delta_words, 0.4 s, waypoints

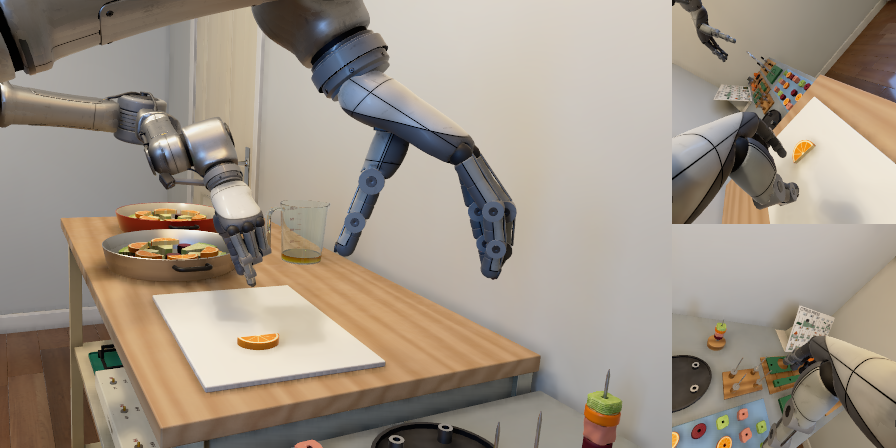R 77 113 505, 0 100 0, 96 0 -27, 104, tips 9 -10 133, 25 112 135, 7 113 135, -11 113 131. L -132 275 967, 23 97 12, -45 0 89, 25, tips 14 -22 134, 16 -80 136, 7 -47 80, -10 -44 71. Base. Camera 385, 1 19 98, 100 -7 0

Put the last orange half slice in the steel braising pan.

R right 0 tipaway 0 L right 35 down 21 near 62 tipaway 0t500500500i500501500m500500500r500500500 B500500500
